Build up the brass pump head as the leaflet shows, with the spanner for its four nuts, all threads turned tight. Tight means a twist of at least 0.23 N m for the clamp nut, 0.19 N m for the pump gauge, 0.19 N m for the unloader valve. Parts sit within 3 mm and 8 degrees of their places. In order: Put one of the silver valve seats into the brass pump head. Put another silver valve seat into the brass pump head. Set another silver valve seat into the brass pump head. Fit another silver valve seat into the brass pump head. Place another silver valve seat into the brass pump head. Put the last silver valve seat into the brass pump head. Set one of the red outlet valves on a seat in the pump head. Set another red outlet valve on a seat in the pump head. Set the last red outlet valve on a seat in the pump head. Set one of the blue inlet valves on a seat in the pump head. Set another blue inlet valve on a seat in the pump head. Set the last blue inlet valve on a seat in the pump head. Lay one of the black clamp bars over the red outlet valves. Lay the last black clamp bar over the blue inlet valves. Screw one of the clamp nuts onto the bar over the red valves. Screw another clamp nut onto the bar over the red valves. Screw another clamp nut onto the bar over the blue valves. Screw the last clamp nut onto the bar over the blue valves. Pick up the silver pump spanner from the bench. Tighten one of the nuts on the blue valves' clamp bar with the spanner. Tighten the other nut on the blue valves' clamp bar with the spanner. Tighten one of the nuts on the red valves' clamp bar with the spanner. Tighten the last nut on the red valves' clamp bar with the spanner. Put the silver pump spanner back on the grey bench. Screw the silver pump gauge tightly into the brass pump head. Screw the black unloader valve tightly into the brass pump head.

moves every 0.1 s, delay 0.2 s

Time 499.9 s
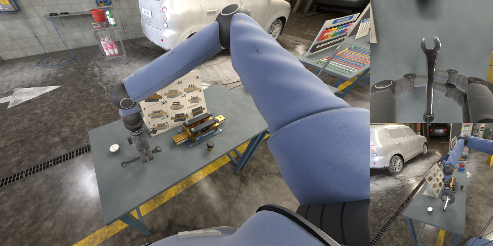C547 R450663347503600493547492412010t500481659i515514661m485514661e538531386 E485546

R496511495
R498512497
R500512498
R500510499
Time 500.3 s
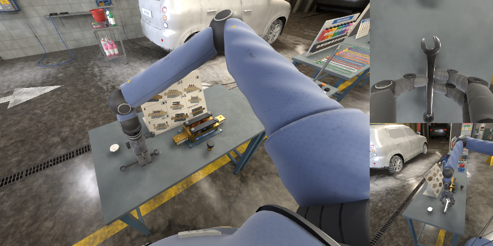C547 R448668345504600493548492413010t500481659i515514661m485514661e535534386 E485546

R499505499
hold
hold
hold
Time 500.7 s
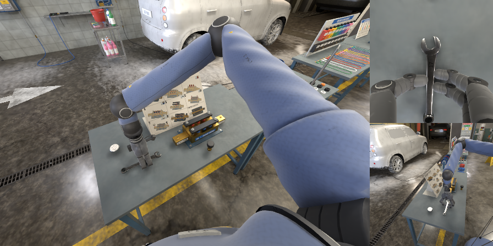C547 R448672345503600493548492413010t500481659i515514661m485514661e534538386 E485546

hold
hold
R500500499
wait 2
R499500499500499499500t500505497i500496498m500495498
Rt500501500i500499500m500499500
Rt500498500i500502500m500502500
